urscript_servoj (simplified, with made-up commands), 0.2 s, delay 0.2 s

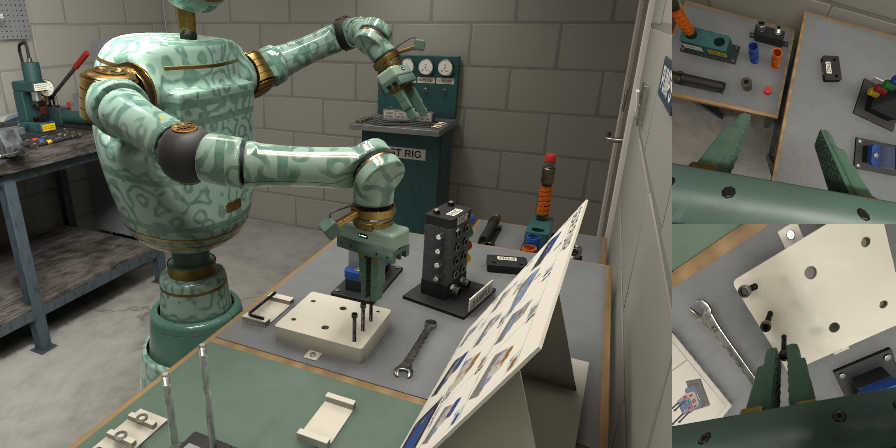R joints 84 28 -80 55 112 -106 -15, 615 -260 86, 0 0 -100, -97 26 0, 9. L joints 132 57 -114 120 -125 82 41, 518 259 296, 57 -1 -82, 0 -100 1, 67. Torso joints 350. Base. Camera 908 -1000 506, -41 84 -35, 90 43 0
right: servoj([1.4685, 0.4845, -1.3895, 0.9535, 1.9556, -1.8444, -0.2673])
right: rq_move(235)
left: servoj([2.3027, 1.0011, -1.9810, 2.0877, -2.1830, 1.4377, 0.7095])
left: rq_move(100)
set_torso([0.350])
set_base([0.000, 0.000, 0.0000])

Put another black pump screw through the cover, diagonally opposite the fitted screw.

right: servoj([1.4925, 0.4912, -1.3865, 0.9673, 1.9824, -1.8805, -0.2437])
right: rq_move(255)
set_base([0.000, 0.000, 0.0006])
